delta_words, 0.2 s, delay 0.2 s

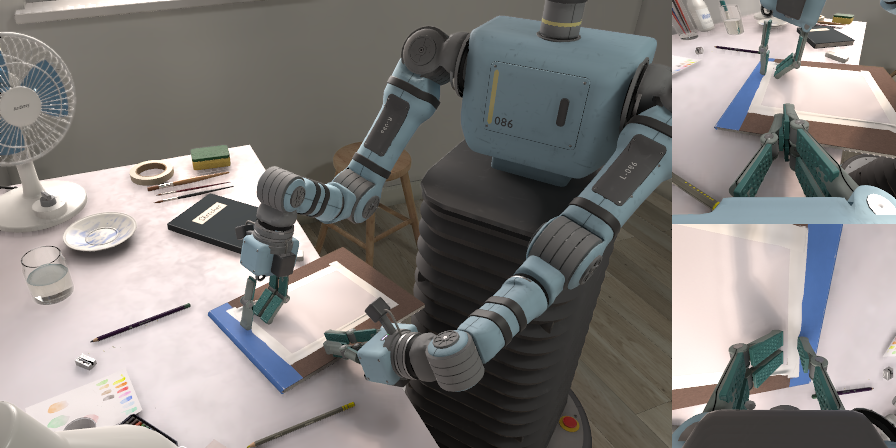R -138 688 765, -21 96 -20, -70 -29 -65, 35. L -7 673 677, -67 46 58, 65 0 76, 0. Camera 1459, 0 55 84, 100 1 0

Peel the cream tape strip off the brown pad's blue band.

R right 7 down 7 away 5 tipaway 2 tipright 2 close 4 L left 1 down 9 away 1 tipnear 1 tipright 1
